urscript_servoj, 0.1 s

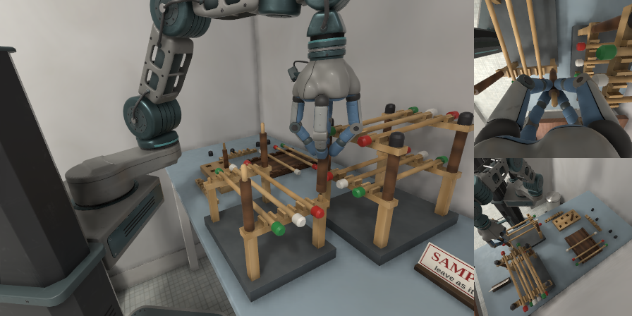R joints 39 71 27 73 0 80 -5, 41 -518 263, 0 0 -100, -27 -96 0, 13, tips 0 -14 156, 16 0 156, 0 18 156, -15 0 156. Torso joints 590. Base. Camera -411 -436 431, 91 17 -37, 15 -98 -10
servoj([0.6774, 1.2362, 0.4719, 1.2734, 0.0051, 1.3940, -0.0788])
rq_move(235)
set_thumb([0.000, -0.014, 0.156])
set_index([0.016, 0.000, 0.156])
set_middle([0.000, 0.018, 0.156])
set_ring([-0.015, 0.000, 0.156])
set_torso([0.590])
set_base([0.000, 0.000, 0.0000])

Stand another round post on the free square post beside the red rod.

servoj([0.6524, 1.2687, 0.4629, 1.3105, -0.0038, 1.3493, -0.0779])
rq_move(255)
set_thumb([0.000, 0.007, 0.144])
set_index([-0.012, 0.000, 0.136])
set_middle([-0.002, -0.014, 0.135])
set_ring([0.015, 0.000, 0.136])
set_base([0.000, 0.000, 0.0002])
